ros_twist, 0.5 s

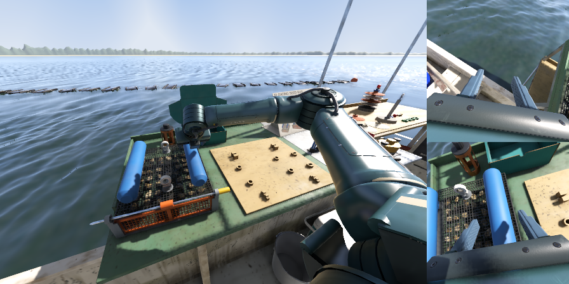R 576 -185 181, 62 -11 -77, -18 -98 -1, 78. L 513 404 197, 72 18 -67, 24 -97 0, 56. Base. Head -27 32. Camera 109 -41 486, 76 -39 -52, -46 -89 0

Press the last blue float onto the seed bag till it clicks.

right_twist: {linear: {x: -0.089, y: 0.016, z: 0.115}, angular: {x: -0.01, y: 0.00, z: 0.00}}
right_gripper: {position: 0.078}
left_twist: {linear: {x: 0.000, y: 0.000, z: 0.000}, angular: {x: 0.00, y: 0.00, z: 0.00}}
left_gripper: {position: 0.056}
cmd_vel: {linear: {x: 0.000, y: 0.000}, angular: {z: 0.000}}
head: {pan: 0.00, tilt: 0.00}
